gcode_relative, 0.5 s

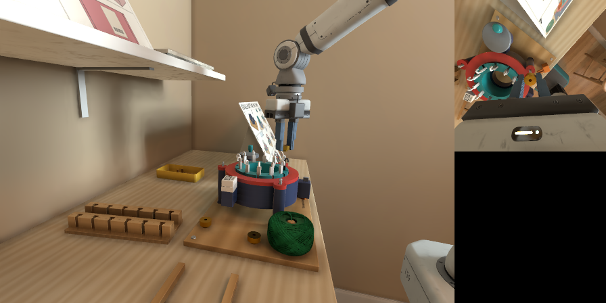R 449 -163 939, 0 0 -100, -68 -73 0, 25. Base. Camera 362 482 1060, 36 -91 -22, -93 -37 3

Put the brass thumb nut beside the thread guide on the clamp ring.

G91 G1 X-0.4 Y-0.1 Z-18.3 A0.0 B0.0 C0.0 S0.3
